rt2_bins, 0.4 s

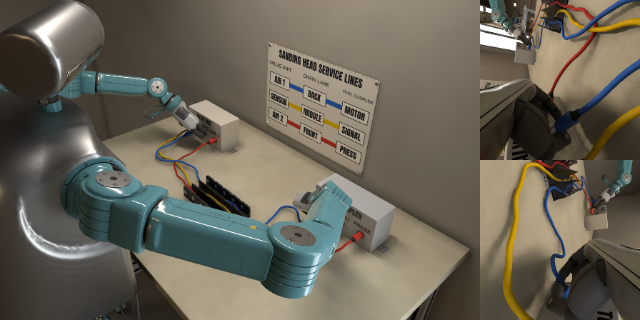R 593 -267 27, 54 0 -84, 0 100 0, 0, tips 18 35 105, 20 50 106, 6 45 62. L 604 270 32, 55 -1 -84, 0 100 0, 0, tips 17 -41 106, 20 -50 107, 7 -45 63. Base. Camera -93 -777 774, 53 64 -56, 77 -64 0

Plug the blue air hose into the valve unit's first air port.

0 128 128 128 128 128 128 255 128 128 128 128 128 128 128 128 128 129 128 128 128 128 128 255 128 128 128 128 128 128 128 128 128 128 128 128
